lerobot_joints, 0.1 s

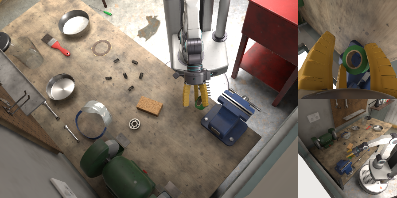R joints 1 -7 124 16 -83, 483 -4 78, 73 -1 -68, -67 13 -73, 69. Torso joints 298. Camera 958 -56 1129, -43 -13 -89, -1 99 -14
{"j1.pos": 0.7, "j2.pos": -6.8, "j3.pos": 124.1, "j4.pos": 15.6, "j5.pos": -83.2, "grip.pos": 69, "t1.pos": 297.9}

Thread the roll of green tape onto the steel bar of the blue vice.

{"j1.pos": -0.6, "j2.pos": -8.3, "j3.pos": 125.0, "j4.pos": 17.2, "j5.pos": -73.1, "grip.pos": 54, "t1.pos": 297.9}
